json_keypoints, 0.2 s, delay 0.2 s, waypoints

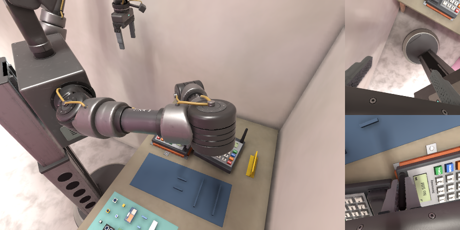R 389 -362 81, 0 0 -100, -45 89 0, 12. L 375 70 395, 0 0 -100, -76 -65 0, 110. Base. Camera 74 -733 754, 39 58 -71, 82 -57 -1
{"right": {"points": [389.4, -361.8, 200.7, 396.3, -375.8, 80.7, 382.2, -347.6, 80.7]}, "left": {"points": [375.6, 69.4, 514.6, 326.1, 27.1, 394.6, 424.4, 112.2, 394.5]}, "base": [0.0, 0.0, 0.000]}

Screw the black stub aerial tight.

{"right": {"points": [389.1, -362.2, 201.3, 389.2, -376.8, 81.3, 388.8, -347.4, 81.3]}, "left": {"points": [375.4, 70.5, 514.4, 326.6, 27.5, 394.5, 423.8, 113.9, 394.4]}, "base": [0.2, 0.0, 0.001]}
